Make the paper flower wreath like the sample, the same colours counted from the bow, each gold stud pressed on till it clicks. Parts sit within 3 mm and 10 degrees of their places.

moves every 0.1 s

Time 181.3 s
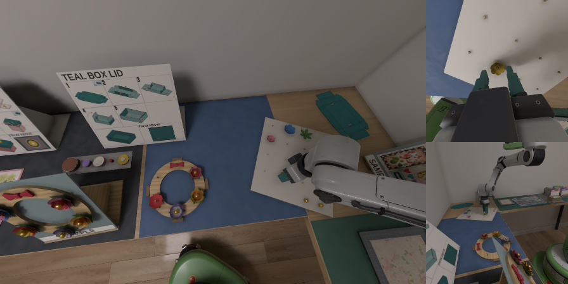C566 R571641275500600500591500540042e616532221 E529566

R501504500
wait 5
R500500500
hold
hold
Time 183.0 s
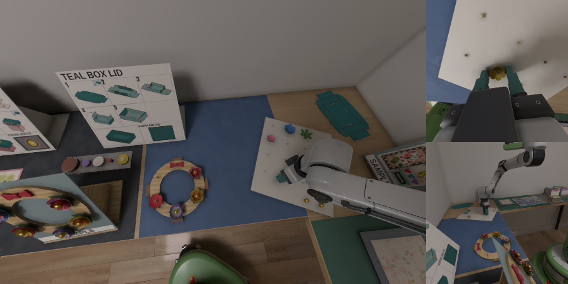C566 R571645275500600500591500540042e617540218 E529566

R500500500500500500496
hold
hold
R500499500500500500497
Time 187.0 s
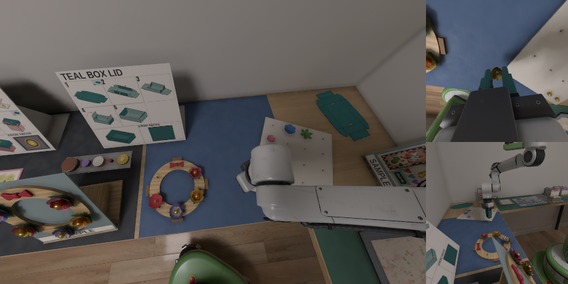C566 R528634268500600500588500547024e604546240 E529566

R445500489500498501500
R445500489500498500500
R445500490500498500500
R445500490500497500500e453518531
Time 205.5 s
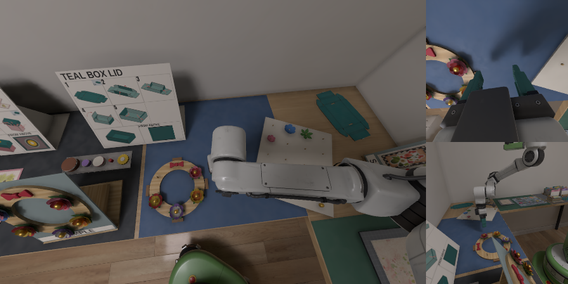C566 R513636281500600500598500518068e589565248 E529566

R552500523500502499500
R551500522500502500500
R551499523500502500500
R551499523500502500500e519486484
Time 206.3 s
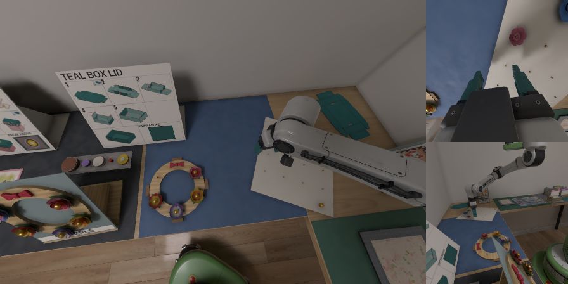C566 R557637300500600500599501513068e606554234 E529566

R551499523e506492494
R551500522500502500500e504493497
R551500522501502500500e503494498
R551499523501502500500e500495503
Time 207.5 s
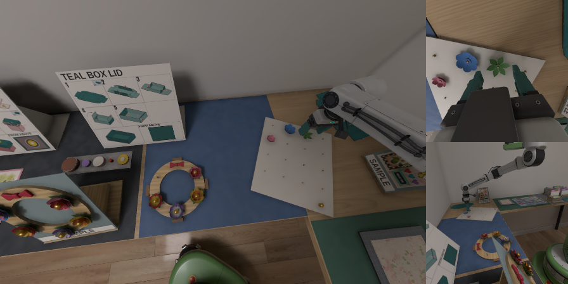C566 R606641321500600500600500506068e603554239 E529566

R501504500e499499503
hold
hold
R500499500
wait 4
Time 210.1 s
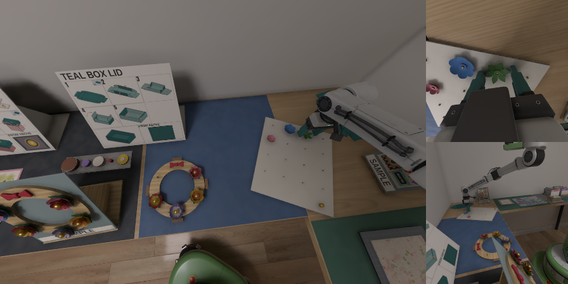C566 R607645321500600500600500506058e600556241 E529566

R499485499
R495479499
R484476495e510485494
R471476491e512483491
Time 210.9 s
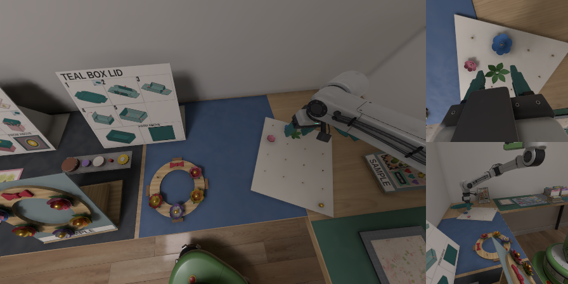C566 R582632314501600500600499507058e607549236 E529566

R448499484e498503502
R448500484e495505506
R448500484e493505508
R448500484
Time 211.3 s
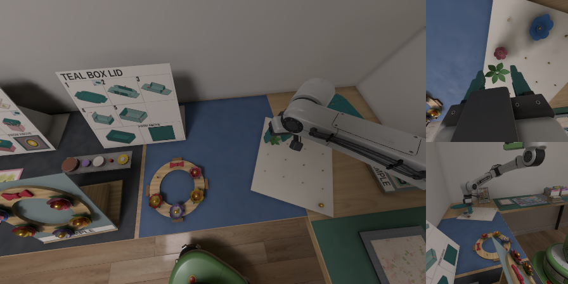C566 R560632308500600500600500507058e605550237 E529566

R448500484
R448500484
R448499484500499500500e484507517
R448500484e482506519
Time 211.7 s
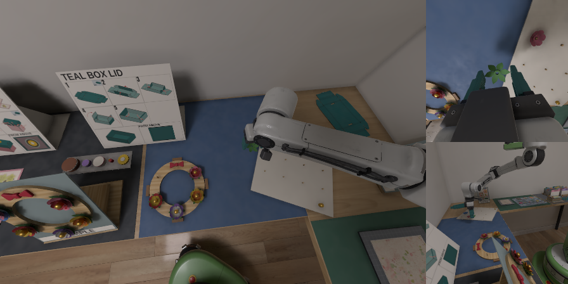C566 R537632301500600501600500508058e600554243 E529566

R448500485e479508520
R448500484e477510520
R448499484e473510521
R449500484499499500500e471510521
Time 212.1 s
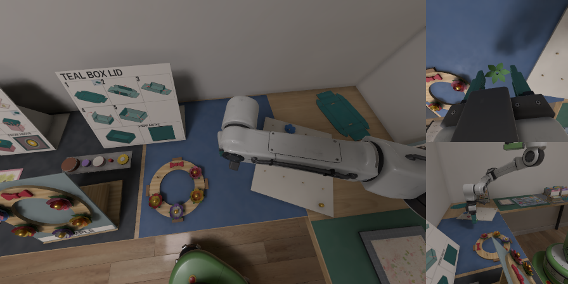C566 R515632295500600500600500508058e590557252 E529566

R448500485e469509521
R448500485
R448499484
R448500484
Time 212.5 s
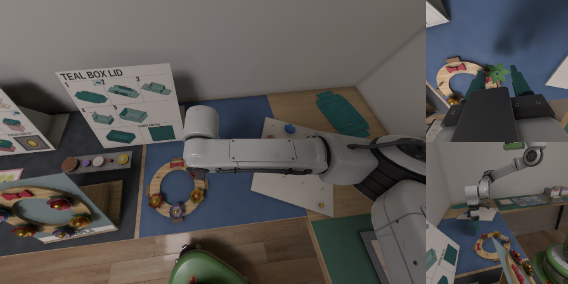C566 R493632289500600500600500509058e576562261 E529566

R448500484e460508517
R449499485500499501500e458505516
R448500484e456506514
R449500484e454506512
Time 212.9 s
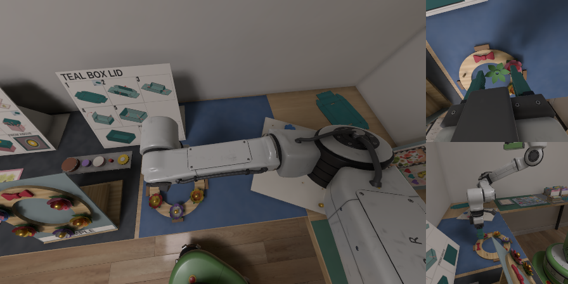C566 R471632282500600500600500510058e558565268 E529566

R451499485
R455499486
R462500488
R470500491
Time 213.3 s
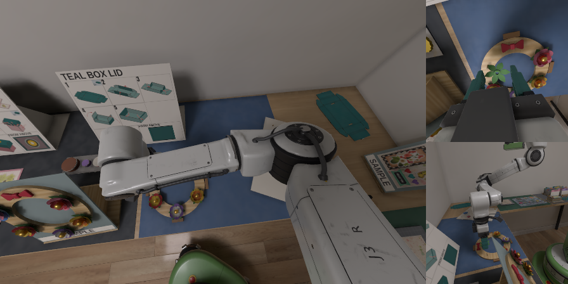C566 R453632277500600500600500510058e540567271 E529566

R479500494501499500500
R486500496
R493500498
R497501499
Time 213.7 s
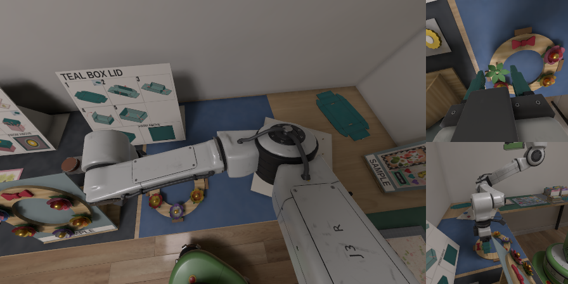C566 R448632276500600500599500511058e533567271 E529566

hold
hold
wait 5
R500505500e499500500
R500511500e499502499
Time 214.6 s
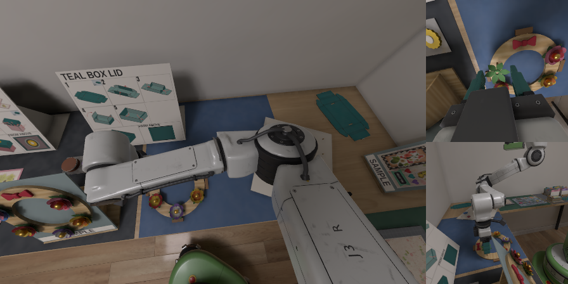C566 R447634276500600500599500511058e533568271 E529566

R500514500
R500513500
R500510500
R500508500
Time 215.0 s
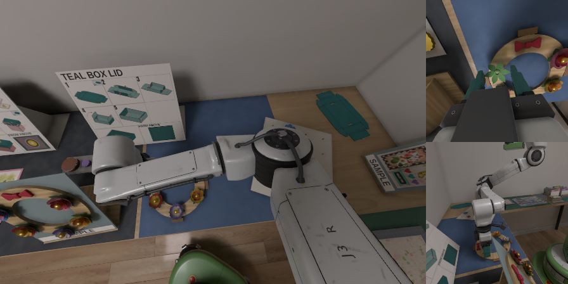C566 R448639276500600500599500511058e533570270 E529566

R500505500
R500504500
R500503500
R500504499
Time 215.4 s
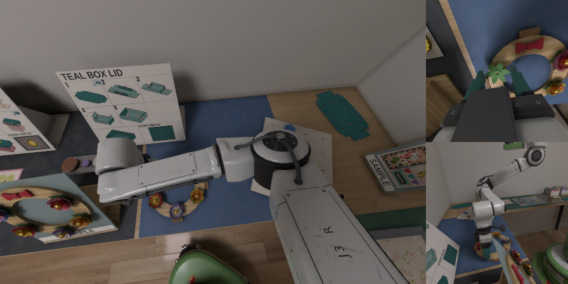C566 R448641276500600500599500511058e532571270 E529566

R500507499
R500510500
R500509500
R500507500
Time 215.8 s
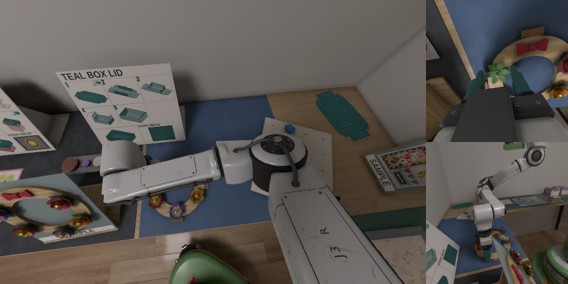C566 R448645276500600500599500511058e532573269 E529566

hold
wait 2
R500500500500500500509
hold
hold
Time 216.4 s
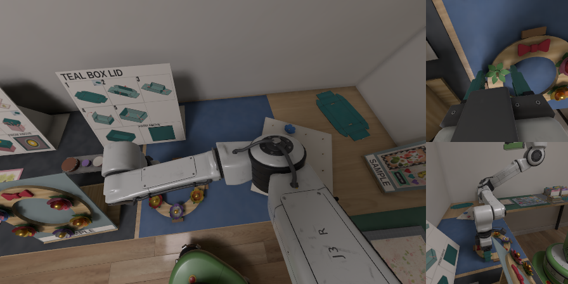C566 R448646276500600500599500511058e532573268 E529566

hold
hold
hold
hold
hold
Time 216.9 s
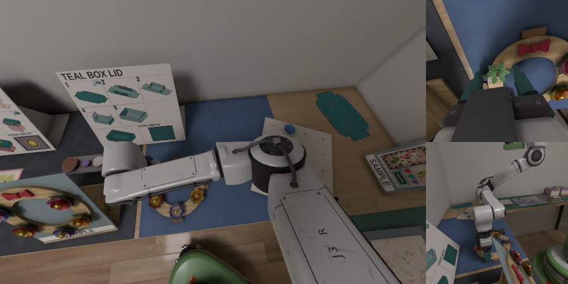C566 R448646276500600500599500511067e532573268 E529566

R500492500500500500497e501494503
R502485500500501500496e503491505
R511481504500502500500
R522483508500503500500
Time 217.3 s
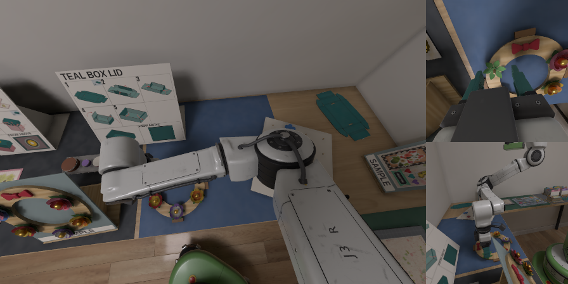C566 R451640277500600500600500509063e534570270 E529566

R534487513500504500497
R543492516499504500500e540493498
R548495519499504500497e544493495
R550498519500504500500e544494492
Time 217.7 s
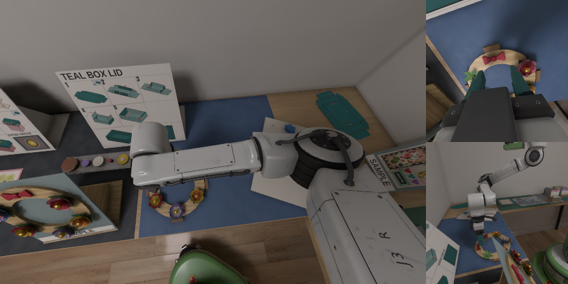C566 R469637284499600500600501503057e551568268 E529566

R551500519500504499497e543495489
R552499519500504499500e542494487
R551499519500504500500e540493486
R551500519500505500500e538492485
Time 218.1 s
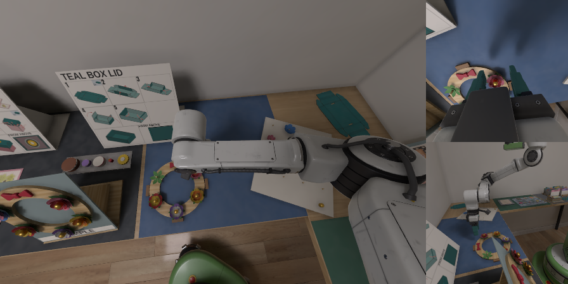C566 R491636292500600500600500497054e569565263 E529566

R551500519500505500500
R551500519500504500500
R551500519500504500500
R551500519500504499500e527490484
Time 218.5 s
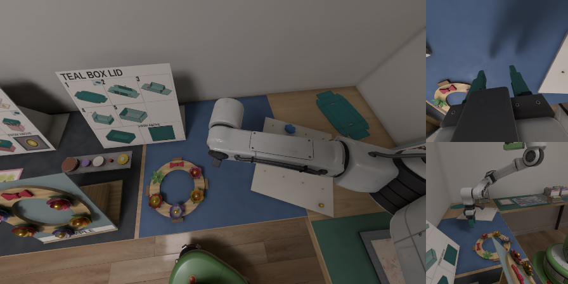C566 R513637299499600500600501490054e583563255 E529566

R551499519500504499500e524488486
R551499519500504500500e522491485
R551500519500504500500e520493485
R551500519500504500500e517492487
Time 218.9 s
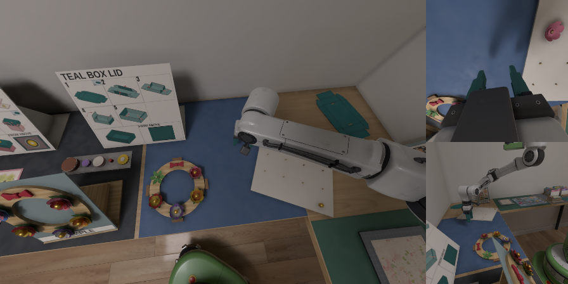C566 R535637307500600500599500485054e593559248 E529566

R551499520500504500500e515492488
R551499519500504500500e512493490
R551499519500504499500e510493492
R551499520500505499500e508494493
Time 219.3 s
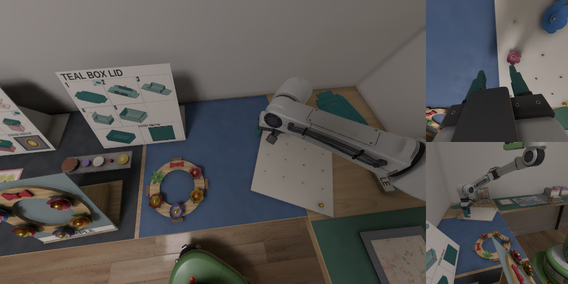C566 R557637315500600500598500479054e598556244 E529566

R551500519500505500500e505496496
R550501519501504500500e503496498
R548501518501504500500
R544502517500504500500
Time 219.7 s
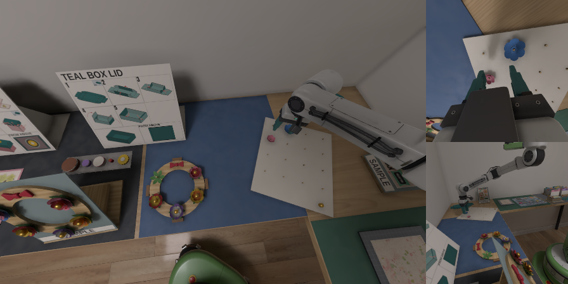C566 R578637323499600500596501472054e600554243 E529566

R536504514500504499500
R528506510500504499500
R519507506
R510507504501502500500
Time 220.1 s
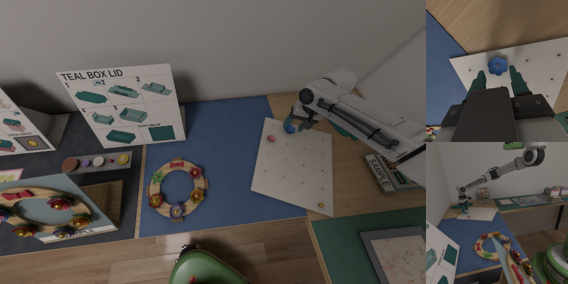C566 R589640327500600500595500468054e597556245 E529566

R503506502
R501504501
hold
hold
hold
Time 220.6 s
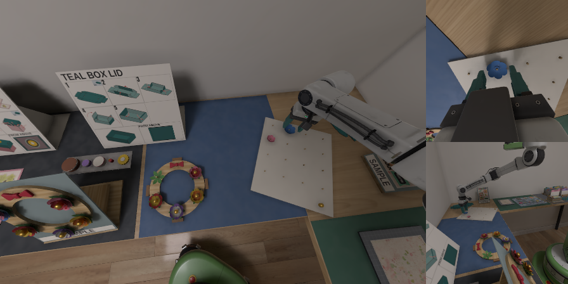C566 R589642327500600500594500467054e597557245 E529566

hold
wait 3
R500506500
R500512499
R500512499
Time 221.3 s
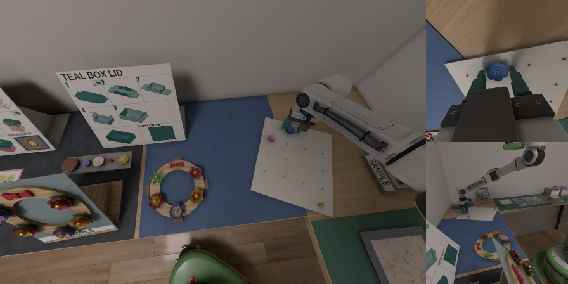C566 R589645327500600500594500467054e596559245 E529566

R500506500
hold
R500500500
R501500500500501500497
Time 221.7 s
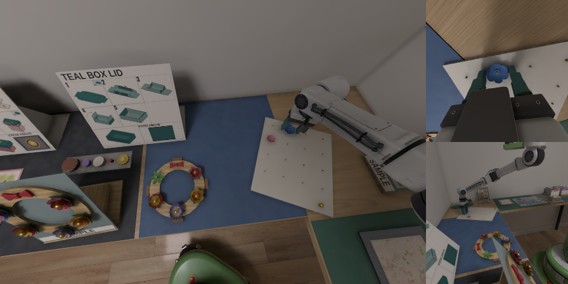C566 R589646327500600500594500467054e595560245 E529566

R500500500500501500496
Re501496501
R500499500
R500499500500500500497
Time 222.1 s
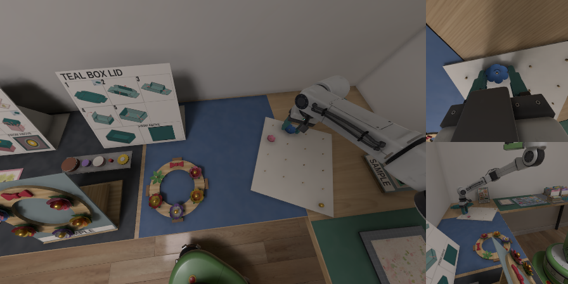C566 R589646327500600500594500466047e595558246 E529566

hold
R500499499500500500497
hold
hold
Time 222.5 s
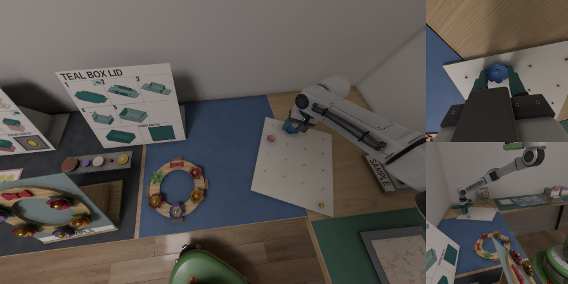C566 R589646327500600500594500466045e596558246 E529566

R500500500
R500500500500500500497
R500500500500500500496
hold
hold
